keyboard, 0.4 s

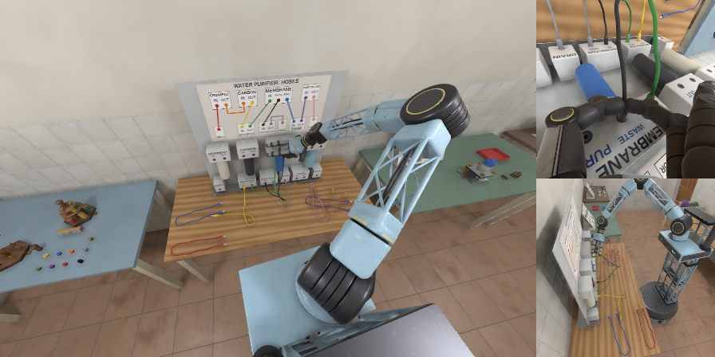R 88 747 815, -61 76 23, -79 -57 -24, 0, tips 0 -13 157, 30 114 166, 0 8 159, -30 114 165. Base. Head -16 50. Camera 1892, 0 76 65, 100 0 0

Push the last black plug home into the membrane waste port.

> d3 s19 z22 thumb 0 -18 3 index 0 8 -6 middle 0 26 5 ring 0 10 -8 B 1 0 0.1
